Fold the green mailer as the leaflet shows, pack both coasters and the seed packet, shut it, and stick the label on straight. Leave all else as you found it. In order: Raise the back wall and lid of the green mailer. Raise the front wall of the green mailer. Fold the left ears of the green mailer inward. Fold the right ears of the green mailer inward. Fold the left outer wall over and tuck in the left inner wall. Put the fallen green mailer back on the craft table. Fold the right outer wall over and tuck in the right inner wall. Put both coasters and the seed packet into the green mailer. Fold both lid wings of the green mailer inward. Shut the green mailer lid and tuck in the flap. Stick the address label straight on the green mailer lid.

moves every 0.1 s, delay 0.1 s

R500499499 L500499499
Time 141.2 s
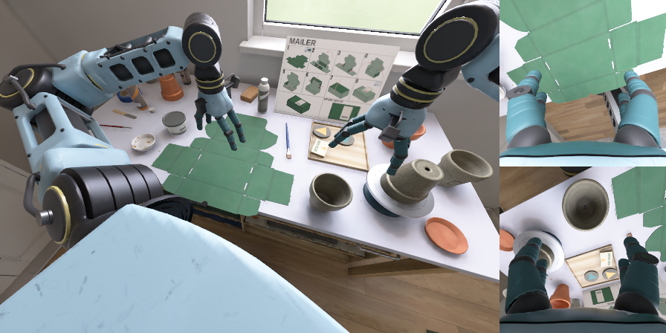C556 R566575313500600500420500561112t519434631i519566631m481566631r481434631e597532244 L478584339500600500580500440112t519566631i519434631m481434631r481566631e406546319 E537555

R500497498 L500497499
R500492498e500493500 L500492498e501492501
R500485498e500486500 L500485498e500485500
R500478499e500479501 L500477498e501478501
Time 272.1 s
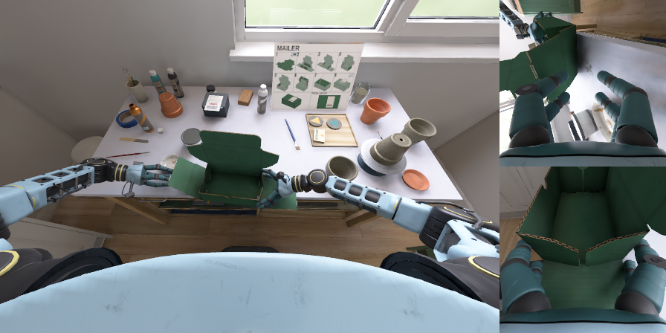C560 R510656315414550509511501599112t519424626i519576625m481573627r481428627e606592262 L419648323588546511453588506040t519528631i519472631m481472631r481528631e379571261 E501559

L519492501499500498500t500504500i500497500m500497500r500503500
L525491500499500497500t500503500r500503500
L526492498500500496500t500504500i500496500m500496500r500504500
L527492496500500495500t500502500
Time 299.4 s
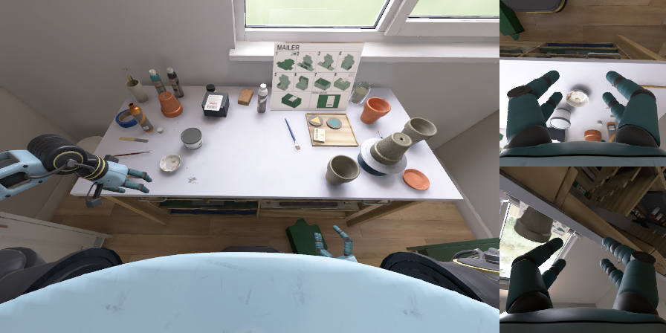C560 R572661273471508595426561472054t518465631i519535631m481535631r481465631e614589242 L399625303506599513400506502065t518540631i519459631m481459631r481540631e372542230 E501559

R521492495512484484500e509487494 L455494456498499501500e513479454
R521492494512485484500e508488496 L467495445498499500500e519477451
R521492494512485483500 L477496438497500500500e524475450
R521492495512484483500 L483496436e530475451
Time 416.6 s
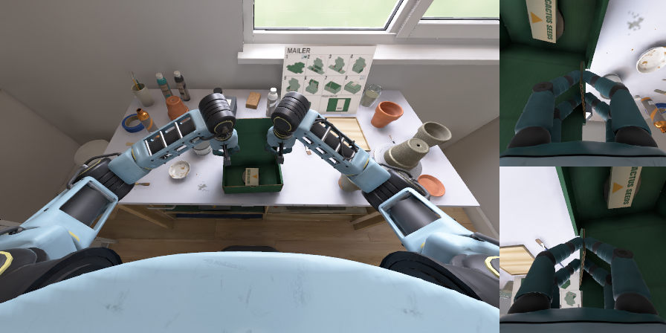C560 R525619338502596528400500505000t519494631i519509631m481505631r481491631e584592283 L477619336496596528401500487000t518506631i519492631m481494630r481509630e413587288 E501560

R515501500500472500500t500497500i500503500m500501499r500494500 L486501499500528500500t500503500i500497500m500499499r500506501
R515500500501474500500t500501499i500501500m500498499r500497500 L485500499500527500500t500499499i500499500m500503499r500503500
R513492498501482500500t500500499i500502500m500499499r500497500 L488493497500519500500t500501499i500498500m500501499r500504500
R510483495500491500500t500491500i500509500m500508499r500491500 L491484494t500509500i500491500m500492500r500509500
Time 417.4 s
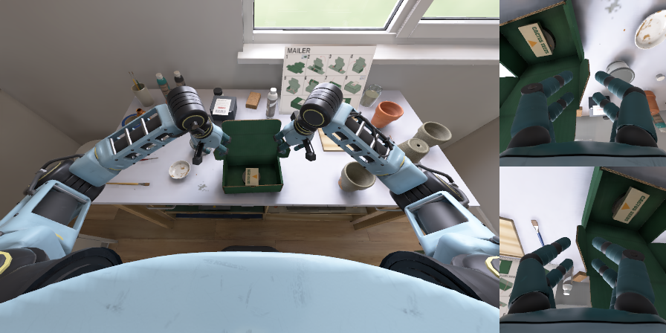C560 R532610335492596528404500473035t519472630i519524631m481526630r481476631e595587280 L470610332506596528402500520036t518528631i519476631m481474631r481525631e402582285 E501560

R509483483499505500500m500499501e514485500 L492483482500495500500m500501500
R509486481499506499500e516483500 L492486480499494500500
R507491485e511488499 L495491485t500499500
hold
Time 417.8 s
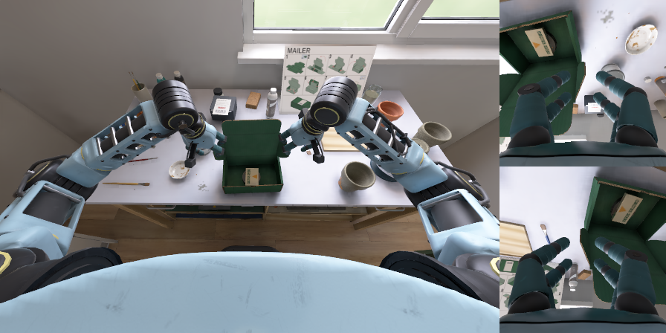C560 R535605329494596529402501478034t519475631i519525631m481525631r481475631e600582279 L467605326505596529401500514035t518526631i519475631m481474631r481525631e400581284 E501560

hold
hold
hold
hold
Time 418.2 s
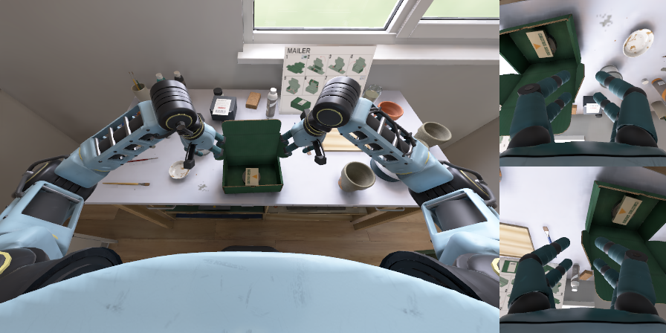C560 R536605329494596528402500479034t519475631i519525631m481525631r481475631e600582279 L467605326504596528401500514034t518525631i519475631m481474631r481525631e400581283 E501560

hold
R499499499
hold
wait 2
R511502500492509505500t500499500i500501500m500501500r500499500e510491497 L489502499494497490500t500501500i500499499m500499500r500501500
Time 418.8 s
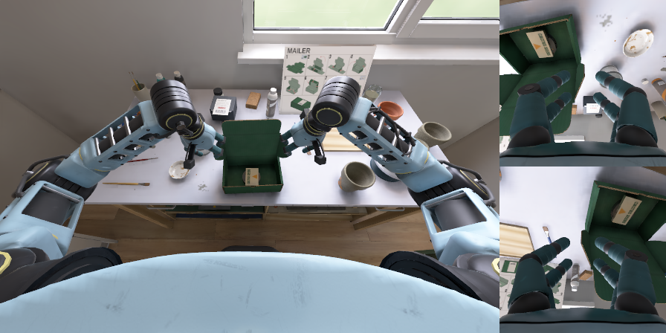C560 R535605329494596528402501479034t519475631i519525631m481525631r481475631e600582279 L467605326504596528401500514034t518525631i519475631m481474631r481525631e400581283 E501560

R523505502485517509500t500498500i500502500m500502500r500497500e515490493 L477505499487494479500t500502500i500498499m500498500r500502500
R531506503480523512500e516493489 L469507499483492471500i500498500
R531506504479524512500t500498500i500502500m500503500r500497500e511498489 L468507500482492469500t500502500i500498500m500498500r500503500
R527507505479524512500i500502500m500502500 L469507501483491470500r500502500
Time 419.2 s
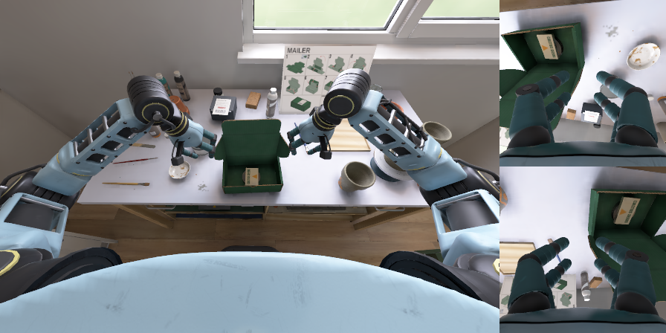C560 R543606329488598512401488500037t519473631i519527631m481527631r481473631e605579276 L460607326527595514404527505038t518527631i519473631m481473631r481526631e388581270 E501560

R522508507480525511500t500498500i500502500m500502500r500498500e503498498 L472507502483489472500t500502500i500498500m500498500r500502500
R513508509480525509500i500502500e496499505 L479508505482484475500
R504508511480526507500t500498500i500503500m500502500r500498500e492498511 L486509507480480478500t500502500i500497500m500498500r500502500
R498507512480526507500i500502500e488500514 L490510509479478481500r500502500
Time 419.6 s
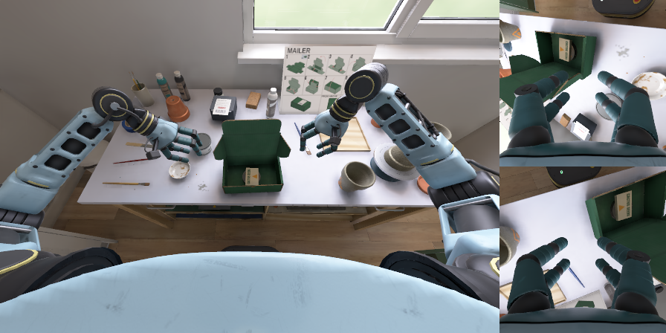C560 R550609332475596492409479535041t519471631i519529631m481528631r481471631e605579277 L452609327558582501420557481041t518529631i519472631m481471631r481528631e383580261 E501560

R497508513480526507500t500498500i500502500m500503500r500498500 L492510509479477482500t500502500i500497500m500498500r500503500
R498507513480526507500m500502500r500498500 L492510508479477482500
R498508512480526507500t500498500i500502500m500503500r500497500 L493510508479477482500t500502500i500498500m500497500r500503500
R497508511480526507500i500502500m500502500r500498500 L496511509477478484500r500502500
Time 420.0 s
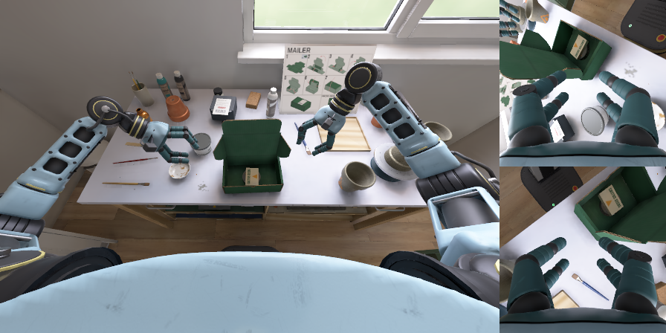C560 R549612337461590478428486568045t519469631i519530631m481531631r481469631e600580281 L449612330575566500445562444046t518531631i519469631m481470631r481531631e384583257 E501560

R497508511481526508500t500497500i500503500m500502500r500497500 L501511512476479486500t500502500i500498500m500497500r500502500
R497510512484525511500m500502500r500498500 L507513514473481489500
R497512512487524515500i500503500m500502500r500498500 L512513515472482490500t500503500i500497500m500498500r500502500
R497512510491523517500t500499500i500502500m500502500 L514513515472484492500t500502500
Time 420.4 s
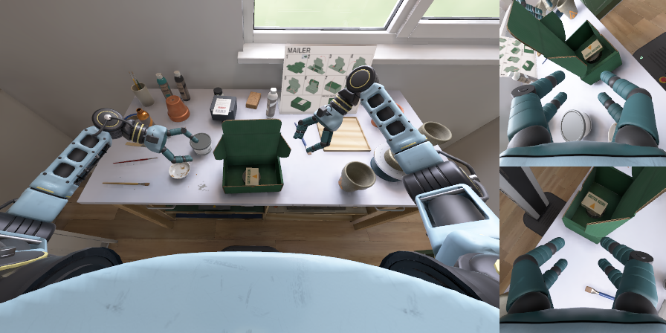C560 R547615341443578473454497589050t519467631i519533631m481533631r481467631e597583282 L450617335585552502473546416049t518533631i519467631m481467631r481533631e388588260 E501560

R497512509494522518500 L514511513474485493500e510503516
R496512508496522518500t500498500i500502500m500502500r500498500 L515510513475486493500t500502500i500498500m500498500r500502500e496478522
R495514509496522518500 L514511513475486493500t500501500e489459530
R496512508496519516500 L508512513477486494500e490456528
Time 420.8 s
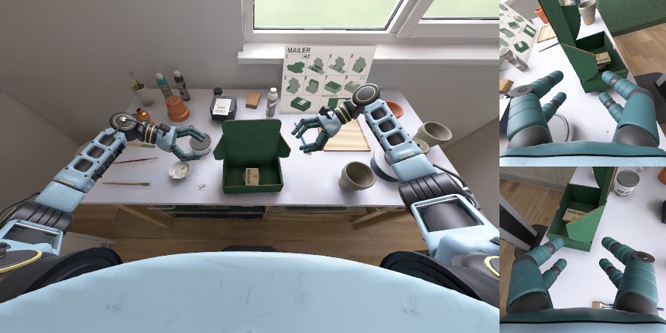C560 R545619345422561486481498598053t519465631i519535631m481535631r481466631e597589276 L456621340590544501493517402054t518535631i519465631m481466631r481534631e388583268 E501560

R498508505498512511500 L500508509486489497500e494472516
hold
L499500499
L500499498500500500500
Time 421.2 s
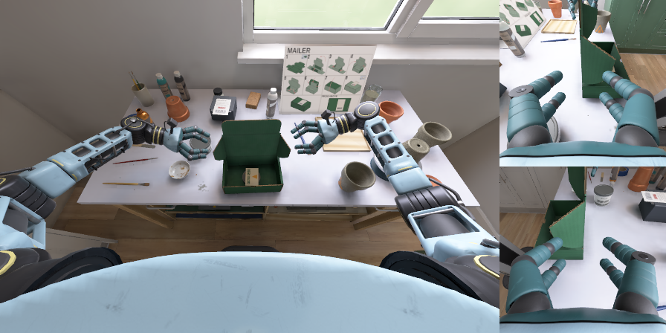C560 R544622347414550496495500600055t519465631i519536631m481535631r481465631e597592273 L457624344591541504505500400055t518535631i519464631m481465631r481535631e386576271 E501560

hold
hold
R489499497500501500500 L510503499500501495500
R479499495t500501500i500498500m500498500r500502500 L519505499501501490500t500499500i500502500m500501500r500498500
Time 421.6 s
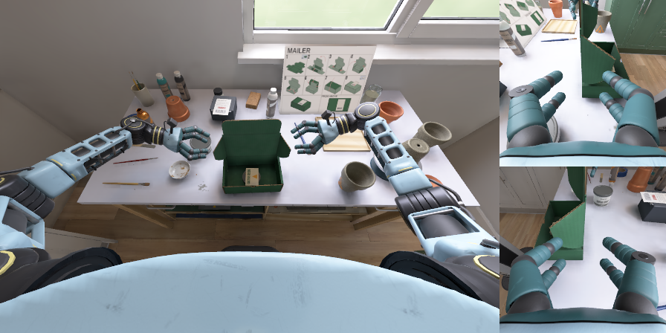C560 R544622348414550496495500600055t519465631i519536631m481535631r481465631e597592273 L457623344591540504505500400055t518535631i519464631m481465631r481535631e387577272 E501560

R475499493i500499500m500499500r500501500 L523505497501500490500i500501500r500499500
R478500493 L522502495
R480500492t500504500i500493499m500493499r500507499 L521500493t500496500i500506500m500507500r500494500
R480499491t500509499i500486498m500486498r500514498 L521499493500500500500t500491499i500513498m500513498r500487498
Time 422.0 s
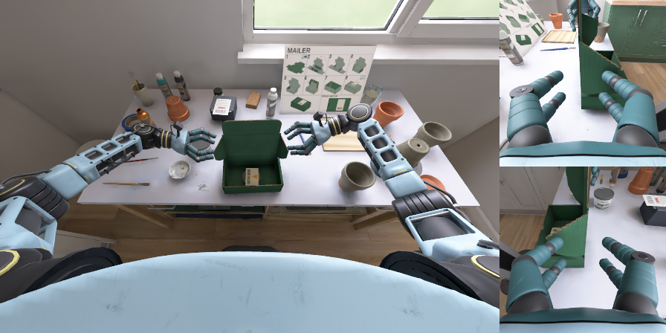C560 R535622346414550497496500600053t519465631i519535631m481534631r481466631e596594271 L465625343595531504504500400053t518534631i519465631m481465631r481534631e390581273 E501560

R481499492t500514497i500479495m500479495r500521495 L519500494t500486498i500521496m500521496r500479496
R483499494t500513498i500482496m500482496r500518496 L518500496t500487498i500518496m500518496r500482496
R484500495t500496502i500507502m500508502r500492502 L516500497t500504502i500493502m500493502r500507502
R484500496t500494503m500511503r500489503 L516499497t500507502i500489503m500490503r500511503
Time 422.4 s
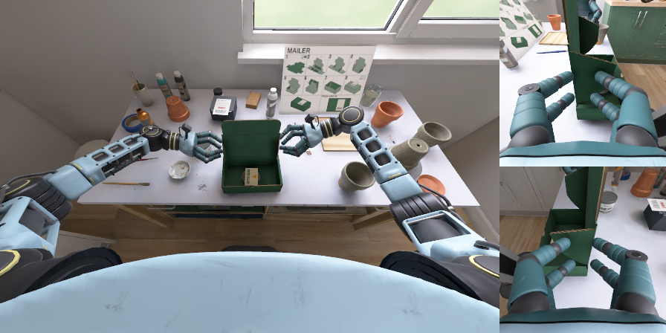C560 R529622343414550497496500600023t519478629i519517628m481515627r481485627e595596271 L472625341595531504504500400022t518521629i519483628m481484628r481516628e391581273 E501560

R485500497t500492503i500512503 L516499498t500509502i500486504m500489503
R485499499t500499501i500500501m500500501r500500501 L516499500t500502501i500494502m500498501r500502501
R485499501t500506499i500490499m500491499r500509499 L516499502t500497499i500503500m500504499r500495499
R486500503t500508498i500488498m500489498r500511498 L515499503t500491498i500514497m500512497r500487497
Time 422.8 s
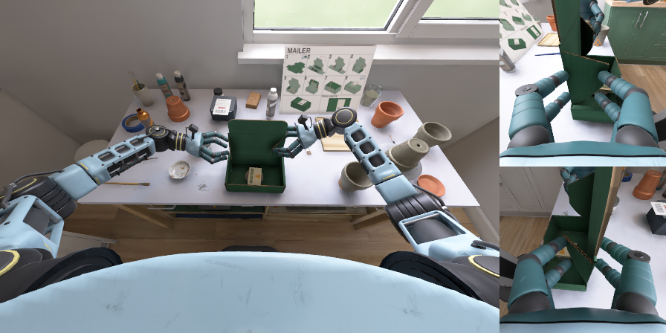C560 R523622343413550496496500600040t519470632i519527631m481526631r481474631e593597272 L477625341595531504504500400042t518529632i519471631m481474631r481527631e393582275 E501560

R489500504t500508498i500489498m500490498r500510498 L511500505t500490498i500515497m500512497r500487497
R492499505t500507498i500490497m500491497r500510497 L509500505t500491498i500514496m500511497r500489497
R494499506t500507499i500491498m500491498r500510498 L507500506t500492498i500512497m500510498r500490497
R494499506t500507498i500491497m500491497r500510497 L506499506t500492498i500511497m500509498r500491497
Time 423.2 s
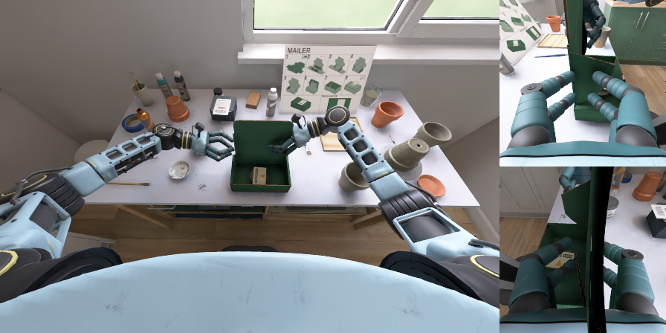C560 R520622345413550497496500600019t519480629i519516629m481515629r481485629e590597274 L481625343595531504504500400018t518519629i519485628m481486628r481513628e395583277 E501560

Rt500506499i500490497m500491497r500510497 L505499504t500492499i500509498m500509498r500491498
Rt500506499i500490497m500490497r500510497 Lt500492499i500507499m500508498r500492498
R496500498t500505499i500489496m500489496r500512496 L503499499t500492498i500507499m500508497r500492497
Rt500504499i500489496m500488496r500513495 Lt500491497i500507498m500510496r500491496
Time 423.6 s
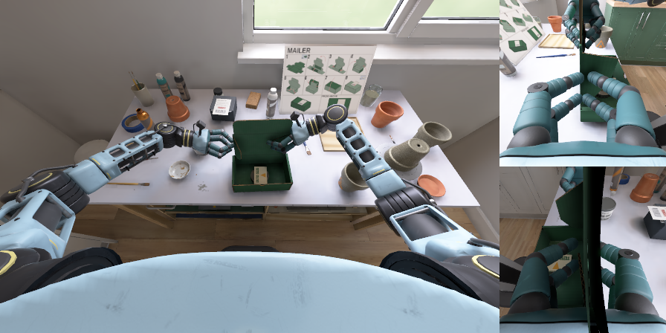C560 R519622346413549497496500600006t519488628i519511628m481511628r481488629e589597274 L481625345595531504504500400002t518513629i519495625m481493627r481506627e396583278 E501560

Rt500503499i500489495m500488495r500514494 Lt500492498i500505500m500508497r500492497
Rt500503498i500488494m500487494r500515493 Lt500498500i500498503m500502500r500498500
Ri500487494m500486494r500517493 Lt500501501i500494504m500498502r500502502
Rt500502499i500486493m500485493r500518492 Lm500498501
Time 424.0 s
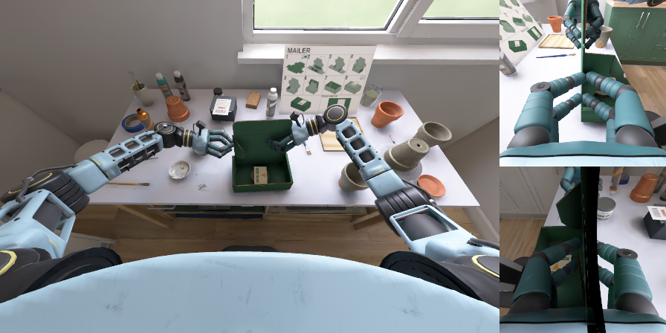C560 R519622347413549497497500600001t519492626i519509628m481510628r481488629e589597274 L481625345595531504504500400000t518511629i519497625m481493628r481506627e396583278 E501560

Ri500487493r500517492
Rt500498501i500490495m500489495r500514494 L503499499
L499499498t500505501i500489505m500494501r500506501
Rt500498501i500491496m500490496r500513495 L495499496500499501500t500514502i500478506m500484502r500517502
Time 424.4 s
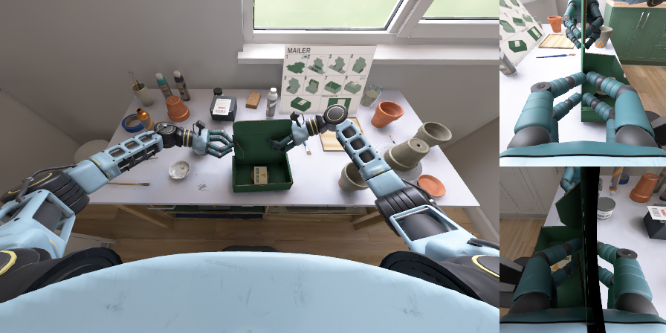C560 R519622347413549497497500600001t519492626i519509628m481510628r481488629e589597274 L481625345595531504504500400000t518512629i519497625m481492628r481508629e396583278 E501560

L491499495500498501500t500519502i500473505m500478502r500523502
Rm500489495 L489499495t501517501i500479502m500481501r500520501
Rm500489495 L492500496500498500500t501513501m500488501r500512501
Ri500493496m500490495r500513495 Lt501509500
